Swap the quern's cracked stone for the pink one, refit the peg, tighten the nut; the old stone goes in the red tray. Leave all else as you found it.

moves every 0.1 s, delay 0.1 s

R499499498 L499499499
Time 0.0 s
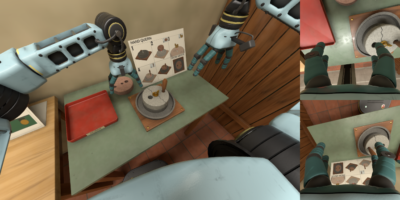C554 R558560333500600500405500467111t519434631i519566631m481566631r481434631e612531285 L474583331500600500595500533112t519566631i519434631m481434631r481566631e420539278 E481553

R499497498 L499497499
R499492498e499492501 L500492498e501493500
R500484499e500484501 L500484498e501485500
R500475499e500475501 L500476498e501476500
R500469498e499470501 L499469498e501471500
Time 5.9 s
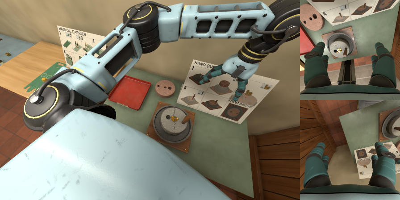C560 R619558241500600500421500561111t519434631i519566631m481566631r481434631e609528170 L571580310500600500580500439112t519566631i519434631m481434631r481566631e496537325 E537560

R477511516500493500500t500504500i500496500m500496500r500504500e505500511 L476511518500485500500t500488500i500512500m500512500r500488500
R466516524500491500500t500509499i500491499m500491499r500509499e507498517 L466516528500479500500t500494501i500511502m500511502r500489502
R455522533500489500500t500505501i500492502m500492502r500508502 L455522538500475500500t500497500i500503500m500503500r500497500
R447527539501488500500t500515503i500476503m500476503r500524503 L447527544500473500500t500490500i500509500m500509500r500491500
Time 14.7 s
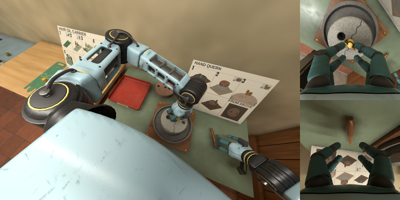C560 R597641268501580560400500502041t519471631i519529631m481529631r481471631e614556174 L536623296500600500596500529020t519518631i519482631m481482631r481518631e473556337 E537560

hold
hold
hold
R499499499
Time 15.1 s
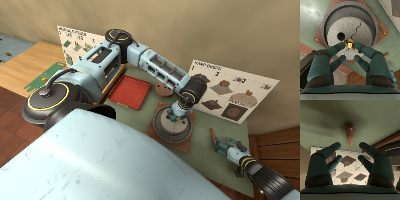C560 R596644267501577564400500501041t519471631i519529631m481529631r481471631e612558171 L536623296500600500596500529020t519518631i519482631m481482631r481518631e473556337 E537560

hold
R499502499
R499509500
R499515500e500511504
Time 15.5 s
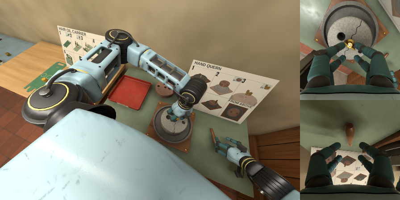C560 R597644266501577564400500501041t519471631i519529631m481529631r481471631e612558170 L536623296500600500596500529020t519518631i519482631m481482631r481518631e473556337 E537560

R499518500e498516502
R499518499t500501500i500499500m500499500r500501500e496518498
R499517499e495519498
R499515499t500503499i500496499m500496499r500504499e495517498
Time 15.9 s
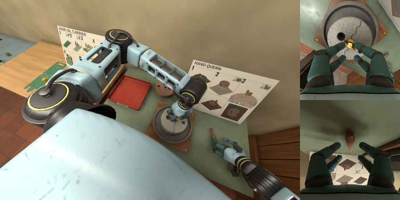C560 R596650266501577564400500501041t519471631i519529631m481529631r481471631e612562171 L536623296500600500596500529020t519518631i519482631m481482631r481518631e473556337 E537560

R499513499t500506499i500490498m500490498r500510498e495515498
R499510499t500510500i500490500m500490500r500511500e496512500
Rt500511501i500489501m500489501r500511501
Rt500501500i500499500m500499500r500501500
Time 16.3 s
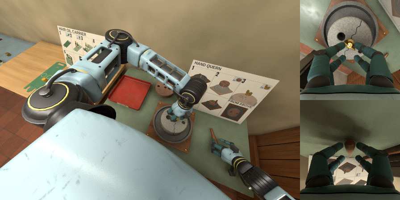C560 R596655266501577564400500501025t519479631i519521630m481521630r481480630e610567171 L536623296500600500596500529020t519518631i519482631m481482631r481518631e473556337 E537560

Rt500504498i500492497m500492497r500507497
Rt500508496i500484494m500487494r500513494
Rt500512496i500482493m500483493r500517493
R499497500m500488495
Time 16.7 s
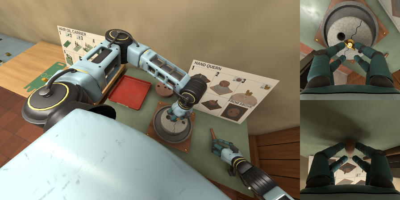C560 R597655266501577564400500501021t519481630i519518630m481514629r481486629e610568171 L536623296500600500596500529020t519518631i519482631m481482631r481518631e473556337 E537560

R498493500t500513496i500482493m500492497r500508497
R499488500
R499485500
R500479501496503500500
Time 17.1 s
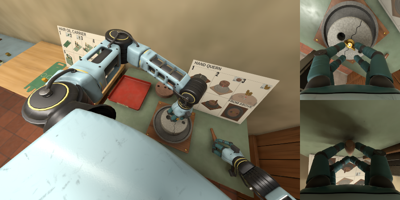C560 R597653266501577564400500501020t519482630i519518630m481506626r481494626e610567170 L536623296500600500596500529020t519518631i519482631m481482631r481518631e473556337 E537560

R499471501489507500500
R499465502480512501500
R497460502471516503500
R496458502465519506500
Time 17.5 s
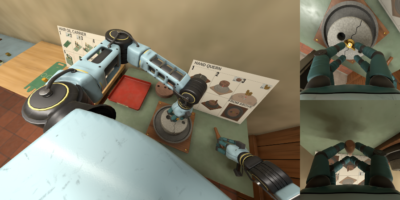C560 R597643267506585553401500511020t519482630i519518630m481506626r481494626e611564170 L536623296500600500596500529020t519518631i519482631m481482631r481518631e473556337 E537560

R496457502463520509500
R495457502463521511500
R495457502463521513500e510504562
R494457501463521515500e507499562
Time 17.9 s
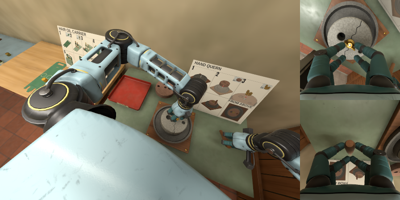C560 R597630266504599513406499535020t519482630i519518630m481506626r481494626e615566184 L536623296500600500596500529020t519518631i519482631m481482631r481518631e473556337 E537560

R493457501464521517500e503498557
R492458500466521520500e500495551
R492458499467522522500e500485543
R492459498469522523500e500479535
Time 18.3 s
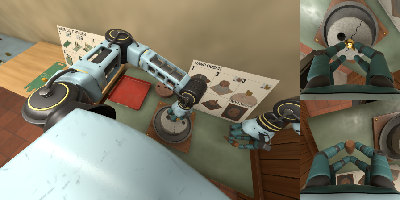C560 R594616265481595474418499557020t519482630i519518630m481506626r481494626e617566202 L536623296500600500596500529020t519518631i519482631m481482631r481518631e473556337 E537560

R492460498471521524500e500475528
R493464498476519523500e500477520
R495471498482515519500e500481513
R497481498489510512500e500488507
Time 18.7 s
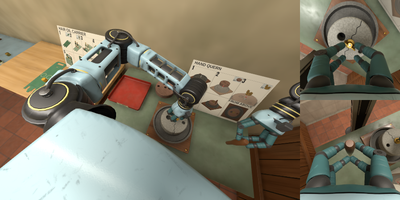C560 R591603264449574455434500575019t519482630i519518630m481506626r481494626e617558212 L536623295500600500596500529020t519518631i519482631m481482631r481518631e473556337 E537560

R497490499494505506500
hold
hold
hold
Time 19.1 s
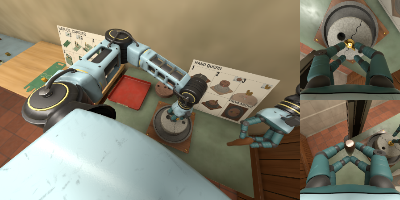C560 R590599264441566454438500579019t519482630i519518630m481506626r481494626e617555213 L536622295500600500596500529020t519518631i519482631m481482631r481518631e473556337 E537560

hold
hold
hold
R498499500
R497499500
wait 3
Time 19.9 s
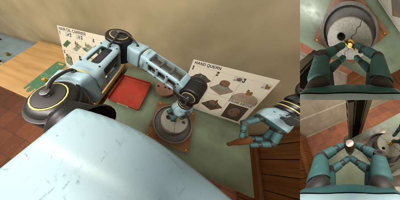C560 R590599264441566453438501579019t519482630i519518630m481506626r481494626e617555213 L536622295500600500596500529020t519518631i519482631m481482631r481518631e473556337 E537560

hold
Lt500496501i500502502m500502502r500499502
Lt500477500i500504505m500504505r500501506
Lt500460494i500504508m500504508r500494507
Lt500455487i500506507m500506507r500492506
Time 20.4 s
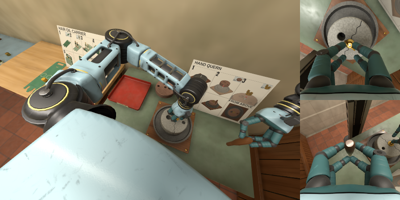C560 R590599264441566453438501579019t519482630i519518630m481506626r481494626e617555213 L536622295500600500596500529007t519506633i519483634m481483634r481519635e473556337 E537560

Lt500465485m500506504
Li500509501m500505501
Lt500483488i500512500
Lt498494494i500514499m500502498r500498499
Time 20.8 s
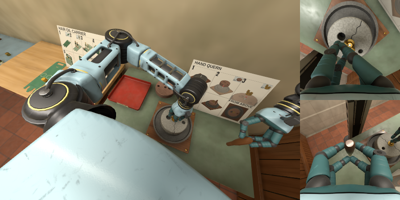C560 R590599264441566453438501579019t519482630i519518630m481506626r481494626e617555213 L536622295500600500596500529000t519479629i519469641m481489639r481511639e473556337 E537560

Rm500495497r500505497 Lt493501498i500519492m500504491r500499492
Rm500496497r500504497 Lt488511501i500516478m500500479r500501478
Rm500495497r500505497 Lt486515501i500513467m500497471r500500470
Rm500496497r500504497 Li500508469m500494473r500504473
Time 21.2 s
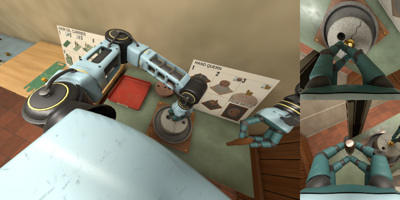C560 R590599264441566453438501579019t519482630i519518630m481506626r481494626e617555213 L536622295500600500596500529000t510488630i519479634m481493628r481508629e473556337 E537560

Rm500495498r500505498 Lt496508500i500503482
Rm500497498r500503498 Lt497505500i500500491m500500491r500504492
Rt500511496m500496498r500504498 Li500500495m500499497
Rm500495498r500505498 Lt498502501i500500497r500501498
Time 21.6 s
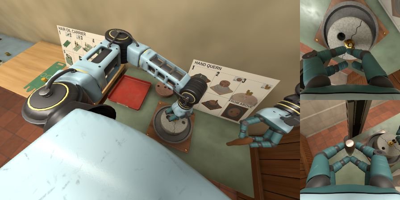C560 R590599264441566453438501579019t519482630i519518630m481506626r481494626e617555213 L536622295500600500596500529000t503499631i519486609m481489606r481512607e473556337 E537560

Rm500496498r500504498 L498502503i500501498
Rm500495498r500505498 L498505507i500501499
L497511512t499499500i500501499
Rr500506498 L497515514i500501499
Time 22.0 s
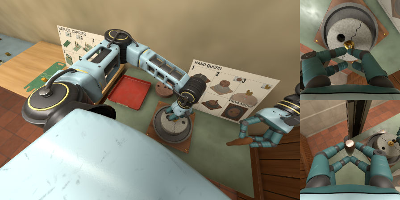C560 R590599264441566453438500579020t519482630i519518630m481506626r481494626e617555213 L536624297500600500596500529000t502501632i519486607m481488606r481512605e472556337 E537560

L497517511
L498515506500500499500
L495510501
L492506498
